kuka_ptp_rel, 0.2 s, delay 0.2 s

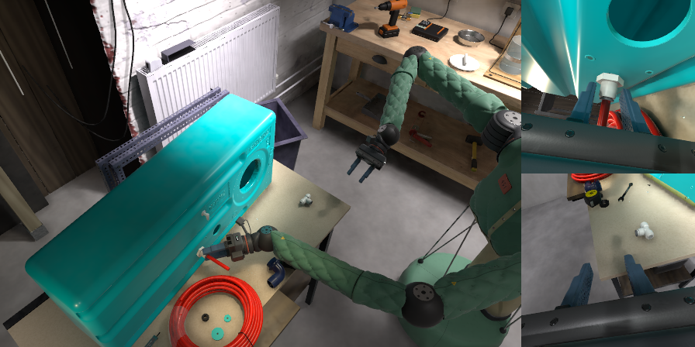R joints 92 78 -103 141 -142 32 50, 616 -219 118, 66 56 -50, 65 -76 0, 46. L joints 85 16 -101 59 -3 -54 18, 1191 85 107, 98 18 -7, -6 -9 -99, 35. Torso joints 531. Camera 1086 730 1209, -7 -67 -74, -100 8 2

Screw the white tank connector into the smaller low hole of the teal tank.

L: PTP_REL {A1 0.03, A2 1.00, A3 4.49, A4 0.60, A5 12.46, A6 2.66, A7 -3.66}
